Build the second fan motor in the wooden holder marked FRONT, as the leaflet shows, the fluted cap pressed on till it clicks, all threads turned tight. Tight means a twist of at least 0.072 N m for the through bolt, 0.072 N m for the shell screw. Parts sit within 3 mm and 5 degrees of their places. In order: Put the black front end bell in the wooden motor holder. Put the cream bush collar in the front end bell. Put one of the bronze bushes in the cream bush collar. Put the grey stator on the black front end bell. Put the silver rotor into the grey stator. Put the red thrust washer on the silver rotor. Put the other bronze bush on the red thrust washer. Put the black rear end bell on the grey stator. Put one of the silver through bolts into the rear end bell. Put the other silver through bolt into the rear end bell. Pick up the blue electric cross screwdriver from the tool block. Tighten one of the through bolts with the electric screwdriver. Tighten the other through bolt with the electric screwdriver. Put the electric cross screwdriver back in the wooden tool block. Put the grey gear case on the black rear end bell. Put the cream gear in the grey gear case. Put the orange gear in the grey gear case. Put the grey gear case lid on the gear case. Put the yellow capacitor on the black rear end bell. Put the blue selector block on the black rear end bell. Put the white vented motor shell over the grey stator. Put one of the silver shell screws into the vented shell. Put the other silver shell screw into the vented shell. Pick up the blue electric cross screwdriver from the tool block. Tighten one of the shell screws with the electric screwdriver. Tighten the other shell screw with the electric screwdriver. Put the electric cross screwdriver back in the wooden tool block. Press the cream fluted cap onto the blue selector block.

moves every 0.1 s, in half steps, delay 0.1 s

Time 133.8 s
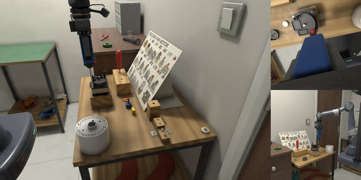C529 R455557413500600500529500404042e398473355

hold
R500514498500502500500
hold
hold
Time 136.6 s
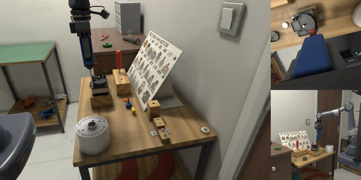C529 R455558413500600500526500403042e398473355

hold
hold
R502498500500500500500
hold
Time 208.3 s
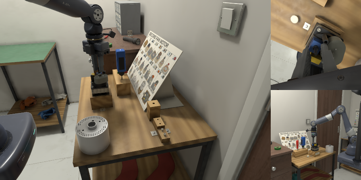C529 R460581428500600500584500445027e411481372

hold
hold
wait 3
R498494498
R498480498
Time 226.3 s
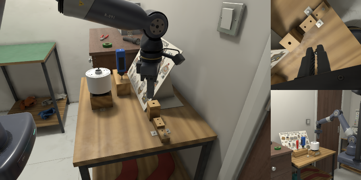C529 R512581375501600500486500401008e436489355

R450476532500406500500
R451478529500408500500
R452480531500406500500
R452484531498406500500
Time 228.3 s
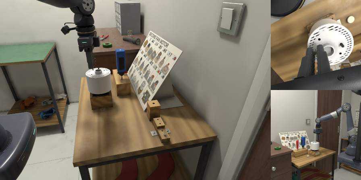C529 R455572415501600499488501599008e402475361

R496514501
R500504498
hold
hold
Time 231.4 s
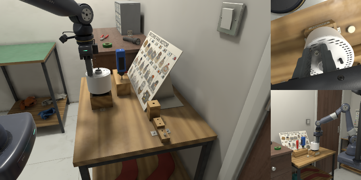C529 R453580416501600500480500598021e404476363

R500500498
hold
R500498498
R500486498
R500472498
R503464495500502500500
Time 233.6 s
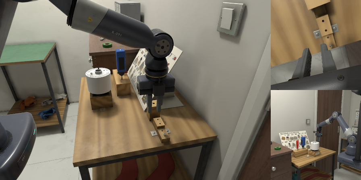C529 R516594369499600500598501518021e446497353

R528546479500520498500
R509524494500510498500
R502508498
hold
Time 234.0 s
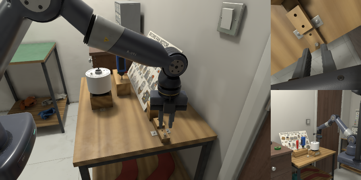C529 R526606362500600500600500494021e453504351

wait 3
R498498500
R498498502
hold
hold
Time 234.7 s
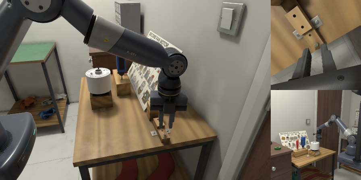C529 R526606362500600500600500494021e453504352

R498498498
hold
R498506498
R498514498
R498526498
R500532498
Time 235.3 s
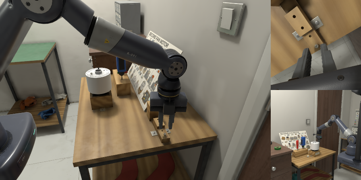C529 R526607362500600500600500494021e454505352

R500532498
R498524498
R498510498
hold
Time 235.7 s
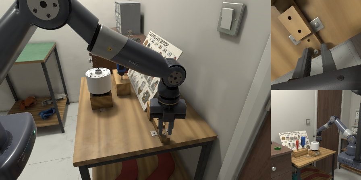C529 R526614362500600500600500494021e456508352

hold
R498500500500500500479
hold
hold
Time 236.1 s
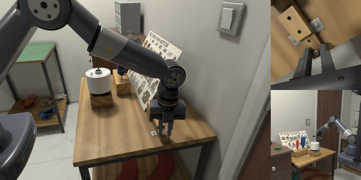C529 R526614362500600500600500494014e456508352

hold
hold
hold
R500492498
R498476498
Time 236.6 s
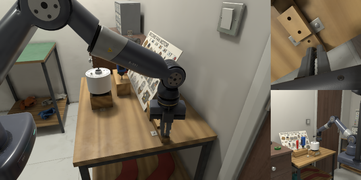C529 R526614362500600500600500494008e456508352

R496454501500502500500
R490430508500506500500
R478414521500512500500
R458410542500518500500
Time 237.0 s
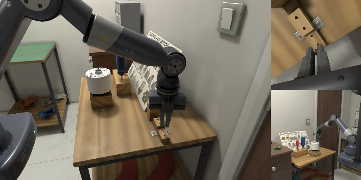C529 R525603363500600500600500491008e453504352

R440414563500524500500
R427426576500528502500
R418440584500530502500
R417452588500532502500
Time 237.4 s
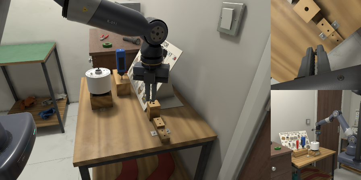C529 R512586378500600500596499473008e440492356

R414458591500534502500
R414464591500534502500
R410466594502534500500
R410470594502534500500
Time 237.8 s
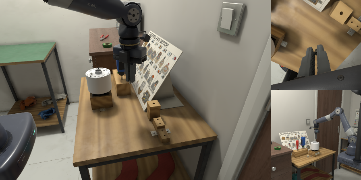C529 R494577398500600499586499449008e426485362

R412474592500532502500
R414478591500528502500
R419486586502524502500
R432496571502518502500
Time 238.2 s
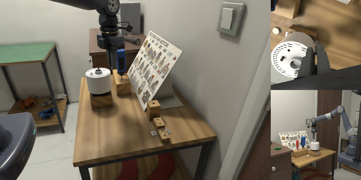C529 R475572418501600499573499431008e416481367

R454510549500510502500
R475520526
R490520508502502500500
R498512498502502500500
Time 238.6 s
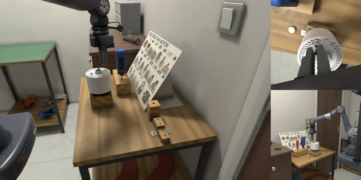C529 R467575428500600499568499426008e413482372

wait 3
R500498498
hold
R502498498
hold
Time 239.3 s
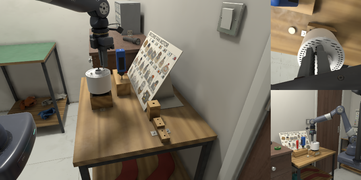C529 R467576428500600499567500426008e413482372

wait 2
R499500496
R499506496
R499508496500500498500
R500508498
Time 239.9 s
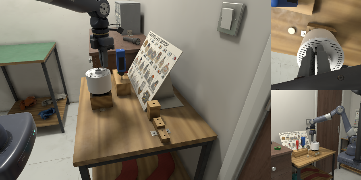C529 R467576427500600500567500426008e413482372

R498504498
R500504498
R500504498
R500504498
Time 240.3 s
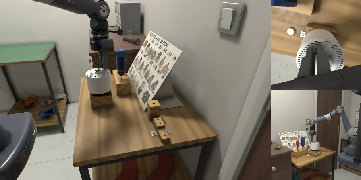C529 R467578428501600499567499426008e414482373

R500504498
R500504498
R500504498
hold
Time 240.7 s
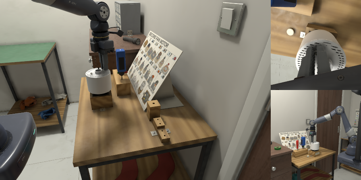C529 R467579428501600499567499426008e414483373

R499500496
hold
hold
R499500496500500500540
R499498496500500500540
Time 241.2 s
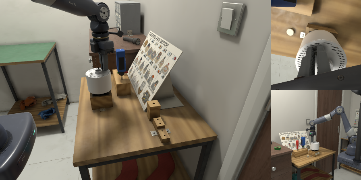C529 R467580428501600499567499426008e414483373

R500498498500500500540
R500498498500500500538
hold
hold
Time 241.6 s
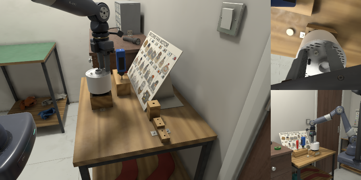C529 R467580427501600499567499426041e414483373

hold
hold
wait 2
R500492498
R500478498
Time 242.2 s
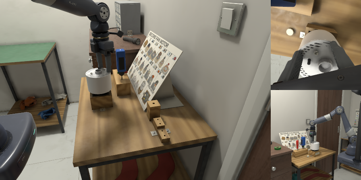C529 R467580427501600499567499426057e414483373

R500462500500502500500
R506444507500510500500
R515436521500522500500
R533438546502536502500
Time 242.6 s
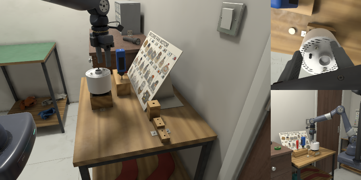C529 R467572428501600499565499424057e413482372

R548450567502546502500
R556464578500550502500
R551476573500542500500
R537490555502528500500
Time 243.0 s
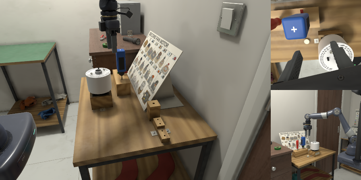C529 R477561442500600499537499407057e420489380

R522496534502516500500
R509500512
hold
R500498498
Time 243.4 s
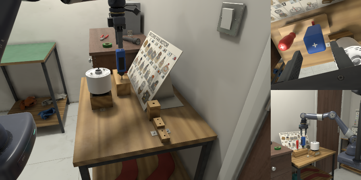C529 R483560450500600500524500403057e426496388

hold
R500502498
R502516500502504500500
R504536499502506500500
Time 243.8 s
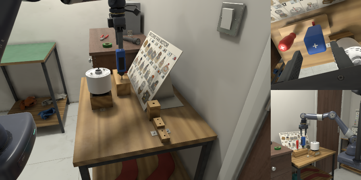C529 R483561450500600500524500403057e426496388

R502558498500504500500
R500572498
R498576498
R500566498
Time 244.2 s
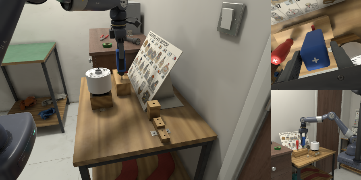C529 R484574450500600500521500402057e427498389

R500546498
R498526498
R498510498
hold
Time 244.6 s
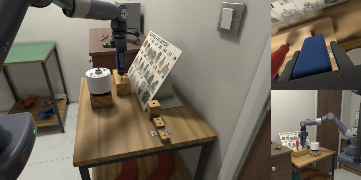C529 R483583450500600500521500402057e428500390

hold
R500498498500500500460
R500498498500500500460
R499498496500500500460
R499496496500500500460
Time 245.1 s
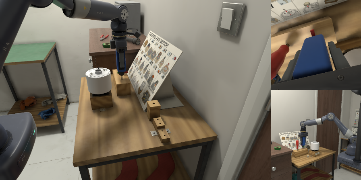C529 R484583450500600500521500402044e428500390

R499496496500500500490
R497484497500500500490
R498468498500500500490
R500438498
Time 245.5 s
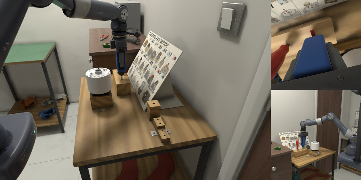C529 R483583450500600500521500402042e428500390

R499410496
R494388493
R489380488500498500500
R478386474500496500500
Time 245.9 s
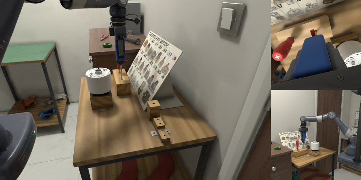C529 R483566450500600500521500402042e426497388

R465400455500496500500
R448420434500496500500
R433438419500494500500
R424456408500494500500
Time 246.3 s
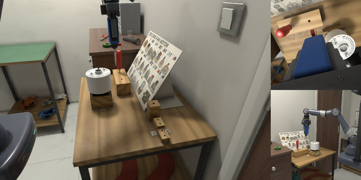C529 R476545441500600500524500403042e418487379

R421470405500494500500
R429484413500494500500
R441494429
R463508453498498500500
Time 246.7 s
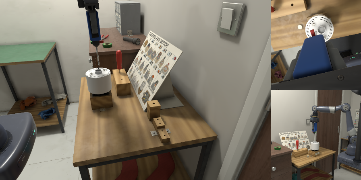C529 R460538422501600501529501404042e402475360

R482516475
R494514491
R497504497
hold
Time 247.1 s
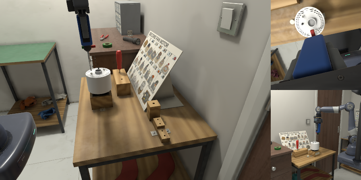C529 R455541416501600500529500404042e397473354

hold
R500500500
R500502500498500502500
R500502498
R500502498
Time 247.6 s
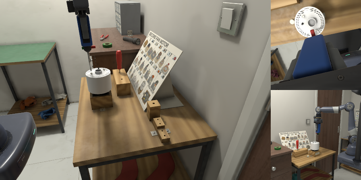C529 R455541416500600500529500404042e397473355

R500502498
R500504498
R500504498
hold
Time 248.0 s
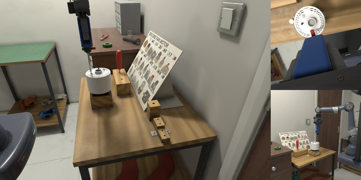C529 R455543416500600499529499404042e397473355

hold
R499498496
hold
hold
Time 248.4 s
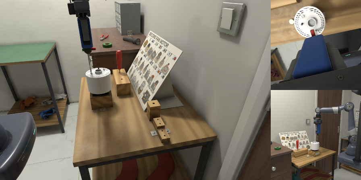C529 R455543416500600500530500404042e397473355

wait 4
R499502496
R499508496
R497510497
R500512498
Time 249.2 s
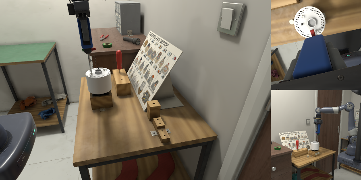C529 R455543416500600500529500404042e397473355

R500514498
R500514498498502502500
hold
hold
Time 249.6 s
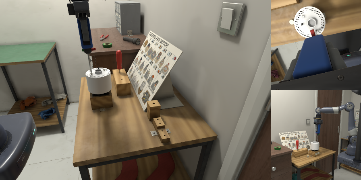C529 R455543416500600500529500404042e397473355

hold
R500514498
R500514498498502500500
hold
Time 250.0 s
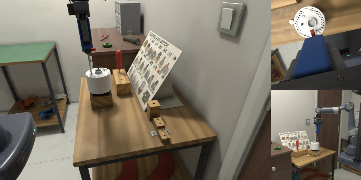C529 R455543416500600500529500404042e397473355

hold
R500514498
hold
R500514498
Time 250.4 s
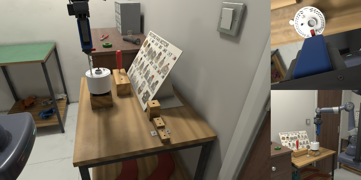C529 R454544416501600500528500404042e397473355

hold
R499514496498502502500
hold
R500514498
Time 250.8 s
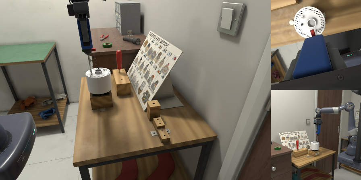C529 R454544416500600500527500404042e397473355

R500514498
hold
hold
R500514498
